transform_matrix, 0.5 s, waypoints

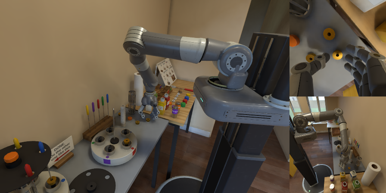R 369 -339 41, -1 0 -100, -95 -33 0, 42, tips 0 -34 176, 30 31 178, 0 31 179, -30 32 178. Base. Camera 369 643 677, 3 -90 -44, -100 -6 5
matrix: 0.326 -0.945 -0.006 0.369 -0.945 -0.326 0.004 -0.339 -0.005 0.005 -1.000 0.041; gripper: 0.042; thumb: 0.000 -0.034 0.176; index: 0.030 0.031 0.178; middle: 0.000 0.031 0.179; ring: -0.030 0.032 0.178
base: 0.000 0.000 0.000

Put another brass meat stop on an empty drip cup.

matrix: 0.326 -0.946 -0.001 0.369 -0.946 -0.326 -0.003 -0.339 0.003 0.002 -1.000 0.024; gripper: 0.043; middle: 0.000 0.032 0.179; ring: -0.030 0.031 0.178
